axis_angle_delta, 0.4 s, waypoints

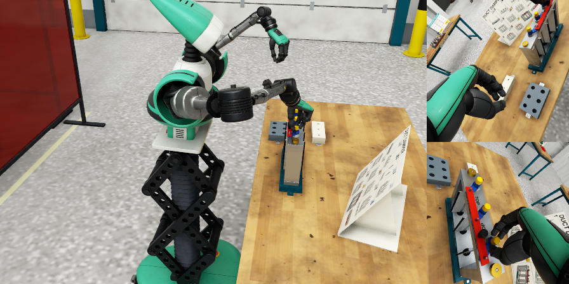R 416 -22 249, 0 1 -100, 64 77 0, 18, tips 15 31 124, 24 63 125, 6 64 125, -10 41 59, -22 40 53. L 315 429 357, -1 0 -100, -82 58 1, 4, tips 15 -38 124, 24 -56 125, 6 -57 125, -10 -41 66, -21 -39 59. Base. Camera 359 -1555 1012, -15 86 -49, 99 17 0

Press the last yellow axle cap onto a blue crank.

right position: 0.0 0.0 0.8; gripper: 1.2; thumb: 0.0 0.4 0.0; index: 0.0 -0.5 0.0; middle: 0.0 -0.5 0.0; ring: 0.0 -0.1 0.7; little: 0.1 -0.1 0.6
left position: 0.0 0.0 0.0; rotation: -0.10 -0.57 0.81 0.2; gripper: 0.4; index: 0.0 0.0 0.0; ring: 0.0 0.0 0.0; little: 0.0 0.0 0.0
base: 0.0 0.0 0.0
